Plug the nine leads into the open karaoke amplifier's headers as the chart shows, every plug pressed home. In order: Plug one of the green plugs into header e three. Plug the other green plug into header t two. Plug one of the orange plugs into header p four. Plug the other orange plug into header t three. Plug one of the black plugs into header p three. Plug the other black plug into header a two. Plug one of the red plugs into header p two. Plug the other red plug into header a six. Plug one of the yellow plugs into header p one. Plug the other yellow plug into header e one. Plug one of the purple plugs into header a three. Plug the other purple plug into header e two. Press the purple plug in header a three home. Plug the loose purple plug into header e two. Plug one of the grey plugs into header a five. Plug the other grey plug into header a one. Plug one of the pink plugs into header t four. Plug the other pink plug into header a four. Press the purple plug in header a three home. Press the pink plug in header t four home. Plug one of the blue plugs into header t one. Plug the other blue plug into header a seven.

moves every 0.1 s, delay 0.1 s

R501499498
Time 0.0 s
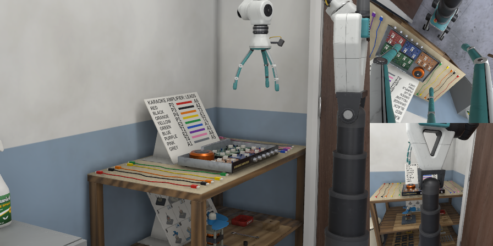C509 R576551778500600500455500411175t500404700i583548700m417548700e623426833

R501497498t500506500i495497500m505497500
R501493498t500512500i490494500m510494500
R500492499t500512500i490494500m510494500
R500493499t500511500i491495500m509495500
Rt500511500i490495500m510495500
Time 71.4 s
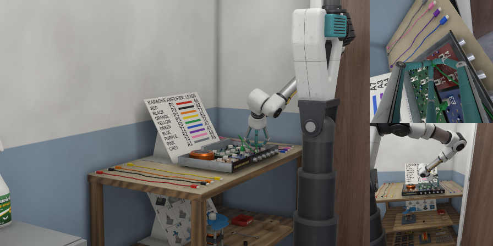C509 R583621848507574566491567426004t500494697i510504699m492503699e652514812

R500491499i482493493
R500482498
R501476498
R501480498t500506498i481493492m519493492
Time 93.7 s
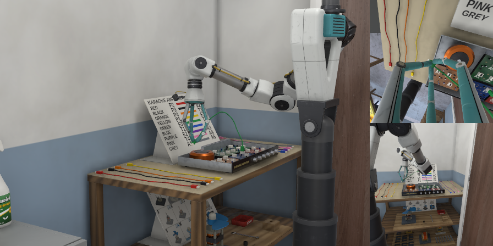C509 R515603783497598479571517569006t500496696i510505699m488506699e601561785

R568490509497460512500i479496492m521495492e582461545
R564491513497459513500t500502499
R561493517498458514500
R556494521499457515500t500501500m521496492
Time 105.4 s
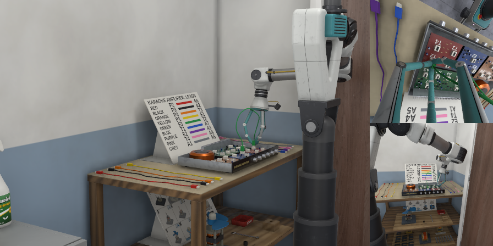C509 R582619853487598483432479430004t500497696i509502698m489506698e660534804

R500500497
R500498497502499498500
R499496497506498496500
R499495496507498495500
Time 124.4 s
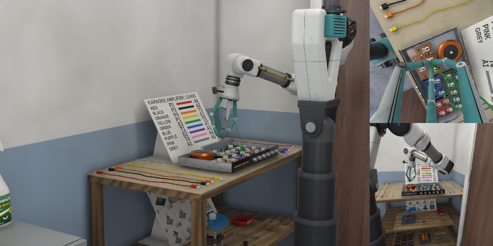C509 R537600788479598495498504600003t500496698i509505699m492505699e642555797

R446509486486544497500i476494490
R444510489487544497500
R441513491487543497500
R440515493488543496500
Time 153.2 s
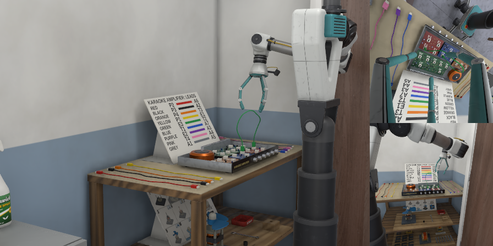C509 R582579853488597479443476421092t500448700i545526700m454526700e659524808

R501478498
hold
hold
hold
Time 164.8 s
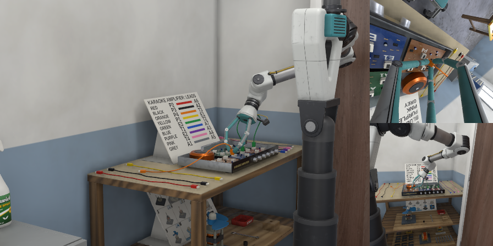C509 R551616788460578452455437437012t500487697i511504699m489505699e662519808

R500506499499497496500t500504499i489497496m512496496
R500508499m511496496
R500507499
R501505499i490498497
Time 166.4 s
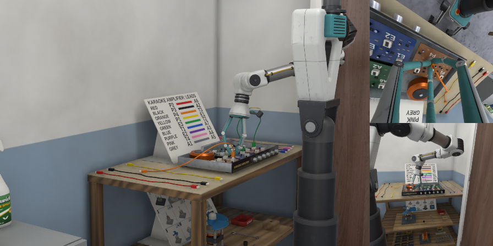C509 R553619790485597481444476421007t500493696i511501698m489502699e652522811

hold
Rt500497501i491500498m510498497
Rt500494502i494502499m506500499
R500499499501500500500i494501499m507500499
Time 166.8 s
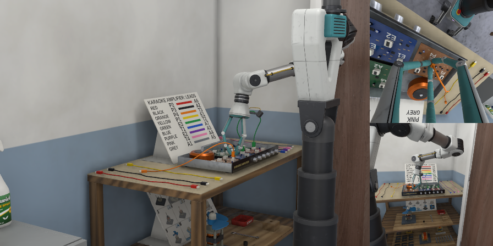C509 R553619790485597482444476421009t500491696i511502698m489503699e652523811

R500500499502500499500t500499501i492500498m509499498
Rt500502499i490498497m511497496
R500500498502500499500t500503499i489497497m512496496
Rt500503499i488496496m513495495
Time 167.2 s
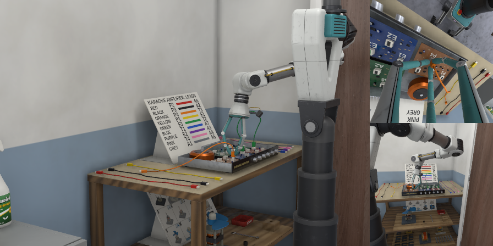C509 R553619791486598483444478420010t500489697i511503699m489504699e651523811

Rt500503499i486496495m514495495
hold
R500499499
hold
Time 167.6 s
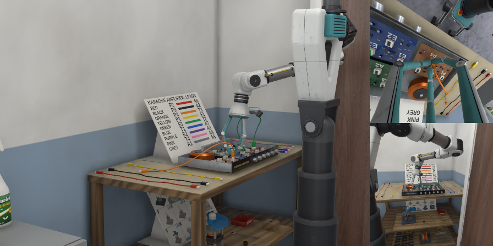C509 R553619791486598484444479420008t500492696i510502698m489502699e651523811

hold
hold
hold
hold
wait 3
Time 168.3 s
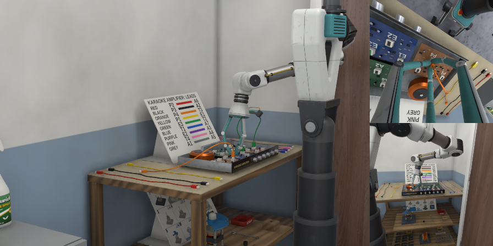C509 R553619791486598484444479420008t500492696i511501698m489502699e651523811

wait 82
R501500498501501501500t500503499i483495494m518494493
R501501497501503502500t500511495i474489488m528488487
R501503497
R501504497501502501500t500512495i470489486m530487485
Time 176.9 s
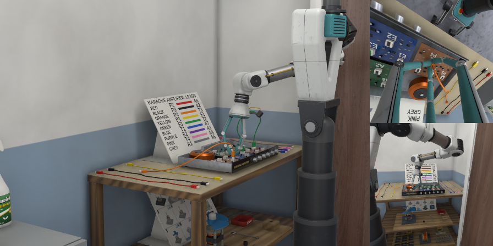C509 R553619790485598485443479421005t500495695i511500698m490502698e651523810

R500505498i468488485m532486484
R500506498
R501506498i468489485
R502506497m532487485
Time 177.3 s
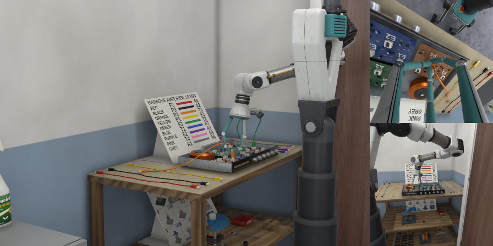C509 R553619790484598486442479422004t500495694i510500697m490501698e652523810

R502506498
R502506499
hold
R501506499
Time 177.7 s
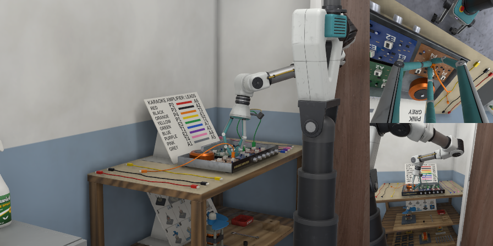C509 R553620791484598486442479422004t500496694i510500697m490501698e652523810

R501506498
R500507497i467490485m532487484
R500507497
R499508496
R500508496t500509497i467491486
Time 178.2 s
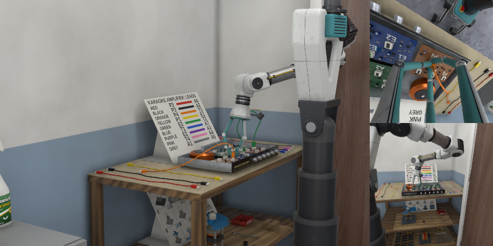C509 R553620791484598486442479422004t500496694i510500697m490501698e652524810

R500508496
R500508497i467492486m532489485
R500507497i466492485m533489485
Ri466493486
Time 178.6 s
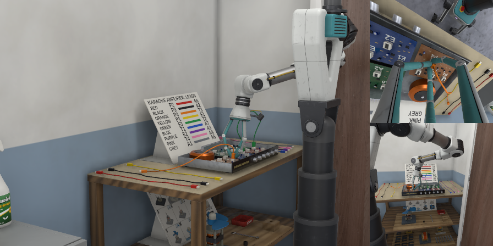C509 R553622791484598486442479422004t500496694i510499697m490501697e652524810

hold
Ri466493485
hold
R500503498t500503500i472497490m526494490
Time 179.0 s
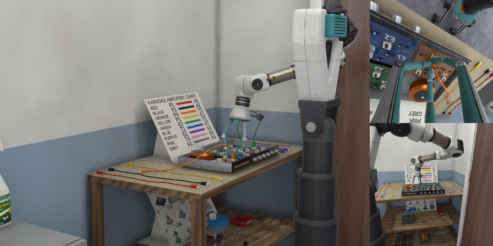C509 R553622791484598486442479422004t500496694i510500697m490501698e652524810

R500501498t500499502i477500493m521496493
Rt500500501i488499497m511498497
R500501498t500501499i500499500m500499500
Rt500501498i501500500m500500499
Rt500499499i501501500m499500500
Rt500498500i501501500m499501500
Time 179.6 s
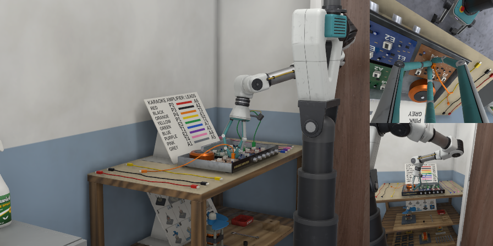C509 R553622791484598486442479422007t500495694i512500698m488501698e652524810

Rt500498500i501501500m499501500
Rt500499500
R501498498t500501500
R501494498t500501500i500501500m500501500
R501485498t500496502i501504500m499503500
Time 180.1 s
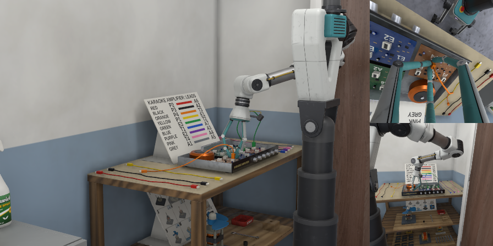C509 R553622790484598485442479421010t500494694i514501698m487502698e652524810

R500475499t500496502
R500467498
R500462499t500498501i501501501m499501501
R500460498t500495502i501502501m499502501
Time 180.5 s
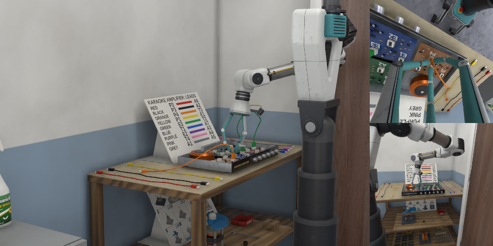C509 R553614790484598486442479421015t500490696i515505698m486505698e653522810

R500466499t500494502i501503501m499503501
R500478498t500495502i500503501
hold
Rm500501500
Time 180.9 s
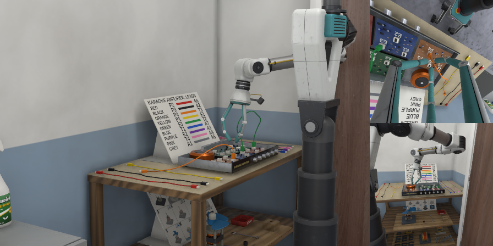C509 R553605790484598486442479421022t500483699i515508699m485508699e654518811

Rt500499500
hold
R500497498
R498487498500499500500
R494478497501497501500
R478476495503489502500
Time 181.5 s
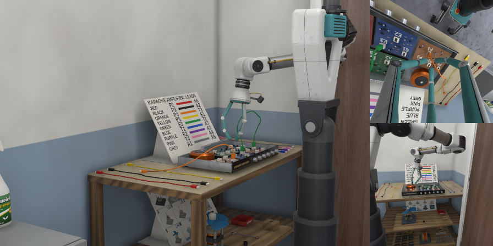C509 R553603790484598485442479421023t500482699i515508700m485509699e654518811

R461482491505479503500
R444490488507468503500e443511505
R436495486509460504500e434513502
R433497485510455504500
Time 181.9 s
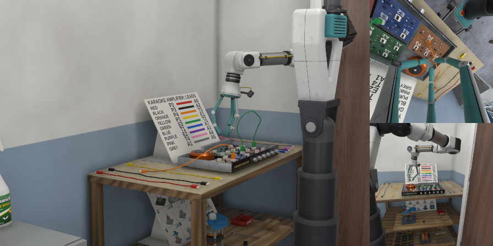C509 R540598788484598487463482409023t500482699i515508700m485509699e644520813

R434498485511452505500
R435498486511451505500
R436498486510451505500
R436498486510450504500
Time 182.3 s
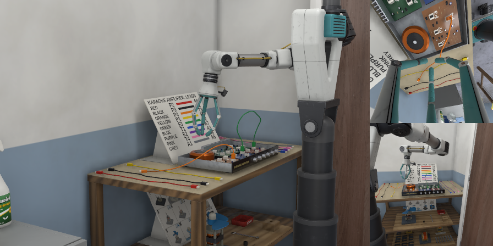C509 R519597785486599490516492402023t500482699i515508700m485509699e621523812

R436499486510450504500
R436500486511450504500
R436501486511450503500e438492475
R436503486510450503500e436491470
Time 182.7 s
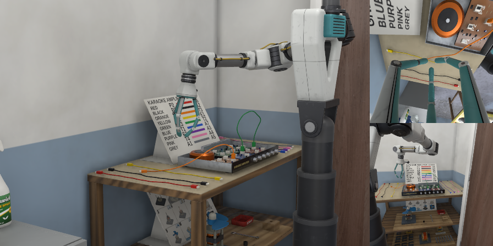C509 R498598781488599493566503425023t500482699i515508700m485509699e599523806

R435505486510451502500
R435511486509452502500
R436518485509455502500
R442530486507462501500
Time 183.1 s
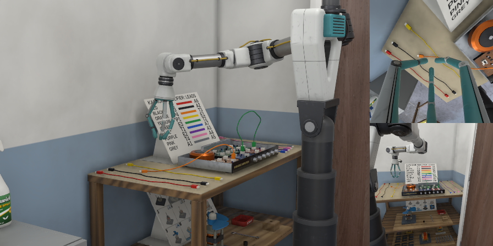C509 R476600778489599496595509472023t500482699i515508700m485509699e578521795

R449541487506470501500
R465547489504480501500
R480546491503488502500
R494539493
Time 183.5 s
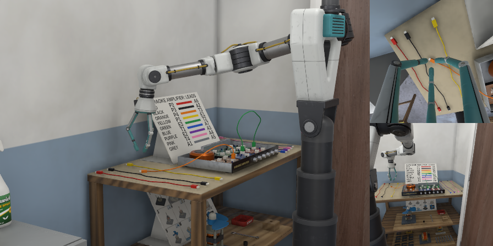C509 R460613774490599498599510505023t500482699i515508700m485509699e560523777

R501530495
R503517497
hold
hold
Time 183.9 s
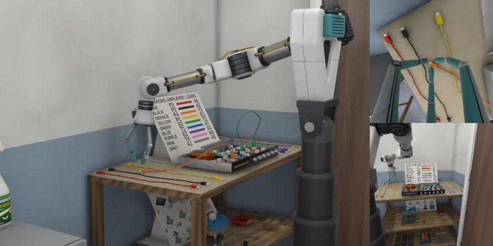C509 R459623773489599499599511508023t500482699i515508700m485509699e558529772

R501500498
hold
hold
hold
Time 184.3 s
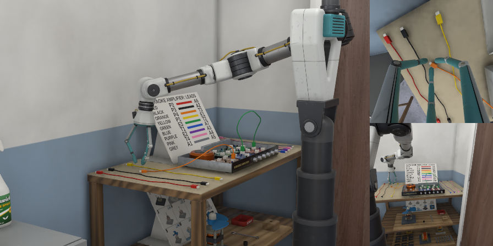C509 R460623773489599499599511508023t500482699i515508700m485509699e558529772

hold
hold
hold
R502498498
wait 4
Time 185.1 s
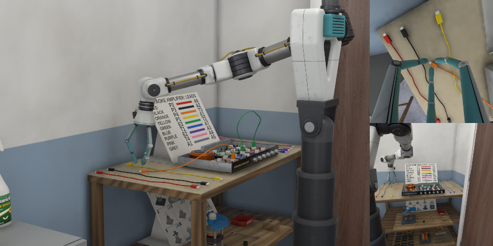C509 R460623773489599499599511508023t500482699i515508700m485509699e558530772

R504503497500500501500
R508507494499499502500
R512512492499499503500
R513513492499499503500e514507514
R510513494
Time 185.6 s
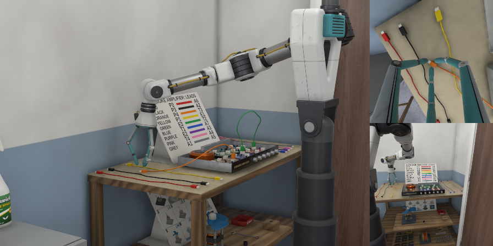C509 R461625772487599498599513508023t500482699i515508700m485509699e561531775

R505512496
R502510498
R501508498
hold
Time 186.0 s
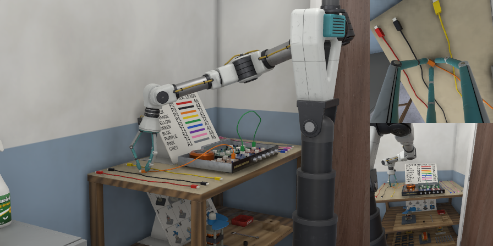C509 R464629770485599498599515509023t500482699i515508700m485509699e563533777

hold
hold
Rt500499500i495498500m504498500
hold
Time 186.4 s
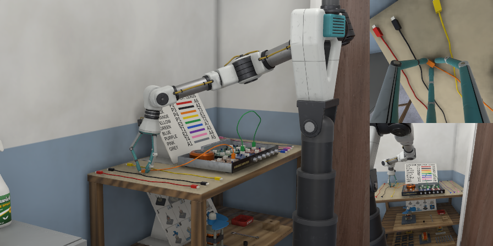C509 R464631770485599498599515509023t500482699i515508700m485509699e563533776

Ri495498500m504498500
Rt500499500i495497500m499500500
Rt500503499i494497498m505497498
Rt500510497i487493494m513493495
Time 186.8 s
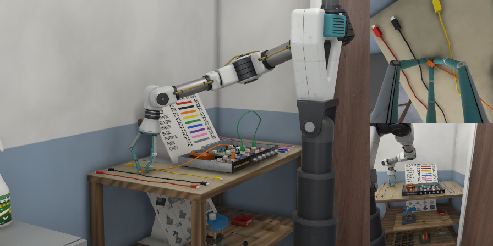C509 R464631770485599498599515509020t500480699i512506700m487507700e563533776

Rt500514496i483491492m518490493
Rt500510497i487493494m514493495
R501498499t500511497i485493494m516493494
R500496499t500508498i483492493m517492493
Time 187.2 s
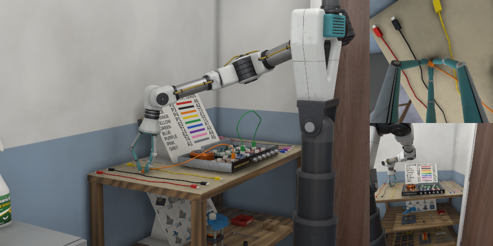C509 R464630770485599498599515509012t500487697i510504699m488505699e563533776

R500490499t500509497i481491492m519491492
R500481499
R501478499
hold
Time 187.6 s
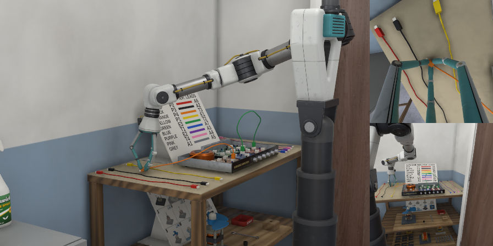C509 R464628770485599498599515509011t500487697i510504699m489504698e564532777

hold
hold
R500498498
hold
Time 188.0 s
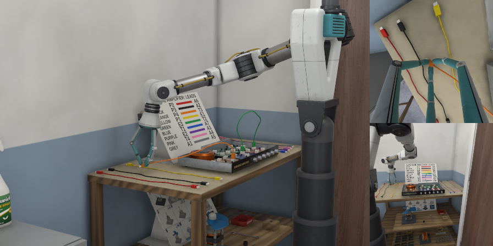C509 R464625770485599498599515509011t500487697i510504699m489504698e564531779

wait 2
R501487498
R504476498500501500500i482493492m517492493
R517470496497507501500
R534472496494513501500
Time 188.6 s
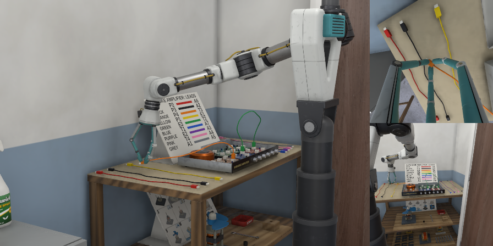C509 R464620770485599498599515508011t500487697i510504699m489504698e564530780

R548475504491521501500t500506498i486495495m514494495
R555476516488526500500t500504499i488496496m512495496
R558478525486529500500t500506498i486495495m514494495e563496546
R559479528485530499500t500507498i484494494m516494494
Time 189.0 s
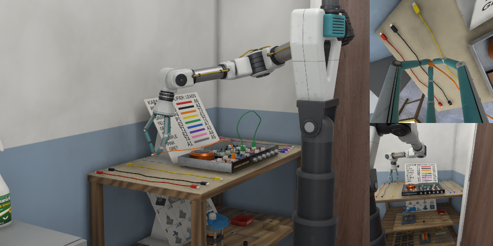C509 R478612772482598492597516484012t500487697i510504699m488504699e578529793

R560481527485530498500t500508497i483493493m517493494
R561483522485530497500
R564486516484530496500
R565488511484530496500m516493494
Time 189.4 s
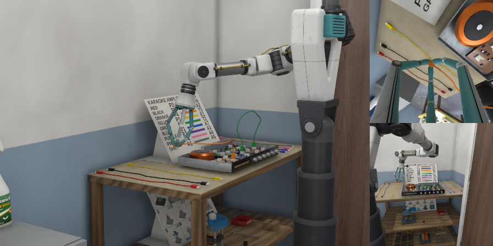C509 R498607780479596482586510450012t500487697i510504699m489504699e601527806

R566491511484530495500
R565493514484529495500
R564496519483529494500
R563498524483529493500
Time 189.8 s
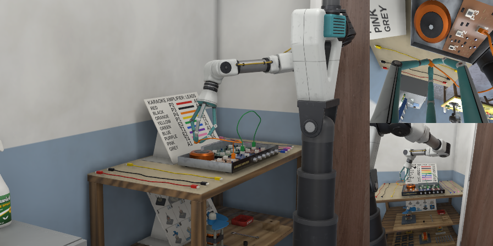C509 R519604783475593473564495424012t500487697i510504699m488504699e625526811

R562498528483528492500
R561498530483528491500
R560499532482527491500
R559499534482527491500
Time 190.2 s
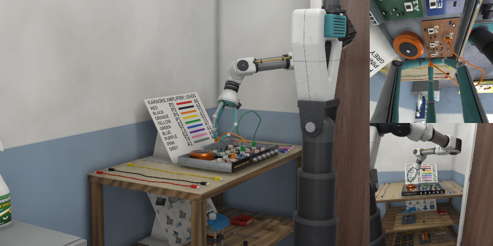C509 R539603792472589464536475410012t500487697i510504699m488504699e646521812

R559499536482527490500
R558499536482526489500
R558500538482526488500
R556500539482525488500t500508498i483492493m517492493
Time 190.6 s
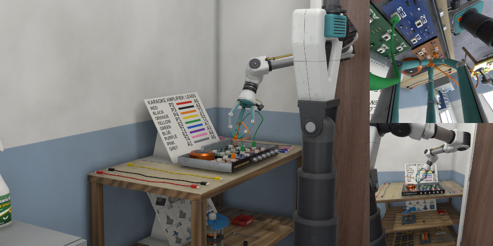C509 R558603803469584455504454411012t500487697i510504699m488504699e662514810

R554500542482524488500
R551501546483523488500
R540503553485520489500e494502502
R528508556487516490500e478512506
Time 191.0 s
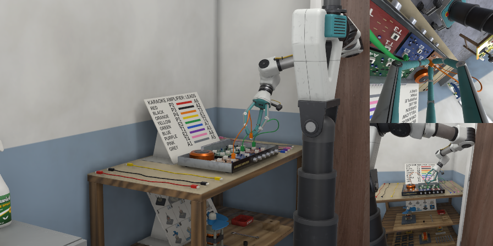C509 R575604817466578447474439425011t500487697i510503699m489504698e670509807

R515518547491510493500e468519508
R506528532495506495500
R503530515
R501526505500501499500
